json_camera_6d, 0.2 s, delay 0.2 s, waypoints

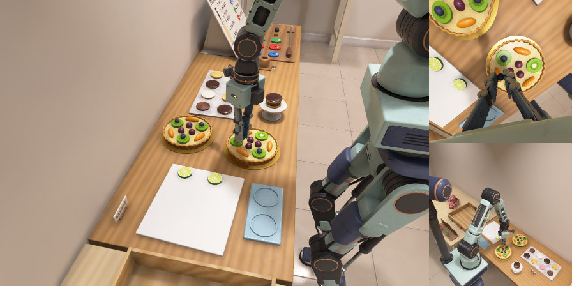R 81 -28 939, 0 75 66, 67 -48 56, 17. Base. Camera 678, 1 -76 -65
{"arm": {"position": [0.081, -0.028, 0.939], "rotation": [-0.740, -0.443, 0.506, 0.673, -0.484, 0.559], "gripper": 0.017}, "base": [0.000, 0.000, 0.000]}

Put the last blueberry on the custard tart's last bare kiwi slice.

{"arm": {"position": [0.141, -0.059, 0.978], "rotation": [-0.740, -0.441, 0.508, 0.673, -0.484, 0.560], "gripper": 0.017}, "base": [0.000, 0.000, 0.001]}
